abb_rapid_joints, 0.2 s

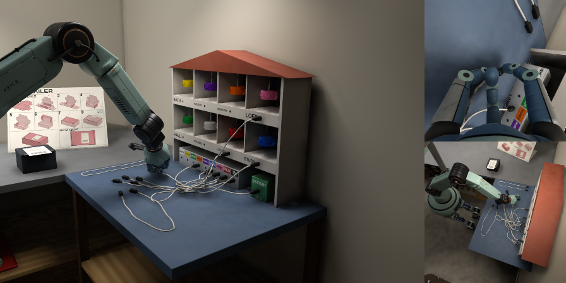R joints -7 40 93 -99 -25 107, 617 189 20, 44 49 -75, 87 -2 49, 18, tips 0 -5 143, 17 13 148, 19 -16 108. Torso joints 208. Base. Camera -17 -975 454, 58 78 -24, 80 -59 1
MoveAbsJ [-6.8,39.7,93.3,-98.8,-25.2,106.5], vmax, fine, tool0;
g_MoveTo 18.5;
Set_thumb [0.0,-5.1,143.1];
Set_index [16.7,13.3,148.3];
Set_middle [19.3,-16.1,107.6];
Set_torso [208.0];
Set_base [0.0,0.0,0.0];

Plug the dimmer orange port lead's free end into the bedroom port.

MoveAbsJ [-6.8,39.7,93.3,-98.7,-25.2,106.4], vmax, fine, tool0;
g_MoveTo 6.8;
Set_thumb [0.0,7.4,133.7];
Set_index [4.3,-6.3,140.4];
Set_middle [12.6,-11.9,118.7];
